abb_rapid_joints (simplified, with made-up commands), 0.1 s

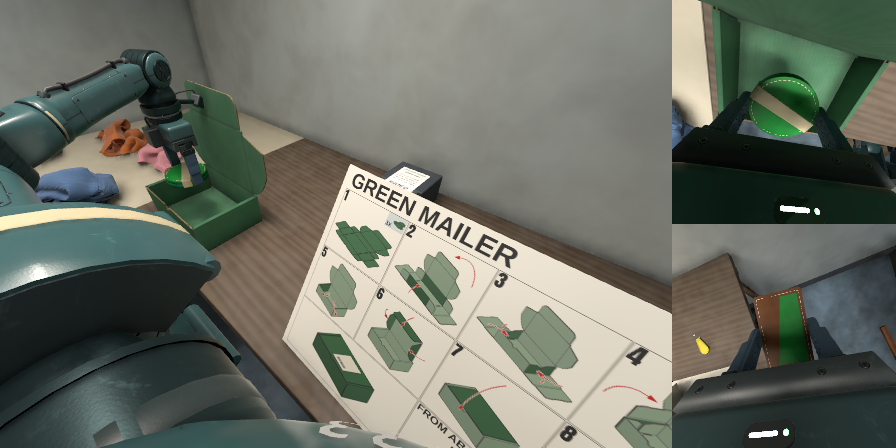R joints 130 76 -101 114 91 -92 46, 441 -366 273, 46 -6 -89, -14 -99 0, 63. L joints 84 98 -76 72 88 -98 -25, 287 688 123, 0 0 -100, 2 -100 0, 86. Torso joints 309. Base. Head 42 40. Camera 92 57 446, 57 51 -64, 67 -74 0
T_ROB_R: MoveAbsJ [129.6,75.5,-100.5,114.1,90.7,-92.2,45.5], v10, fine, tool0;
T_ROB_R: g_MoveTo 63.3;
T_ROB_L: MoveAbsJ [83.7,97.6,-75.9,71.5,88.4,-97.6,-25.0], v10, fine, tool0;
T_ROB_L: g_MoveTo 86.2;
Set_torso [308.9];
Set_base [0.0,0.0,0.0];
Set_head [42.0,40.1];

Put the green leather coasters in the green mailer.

T_ROB_R: MoveAbsJ [131.8,77.8,-98.3,115.0,93.5,-96.3,42.9], v150, fine, tool0;
T_ROB_R: g_MoveTo 60.6;
T_ROB_L: MoveAbsJ [80.9,95.3,-79.2,65.6,89.8,-91.6,-28.5], v300, fine, tool0;
T_ROB_L: g_MoveTo 80.3;
Set_base [-0.1,0.1,0.0];
Set_head [41.8,40.1];
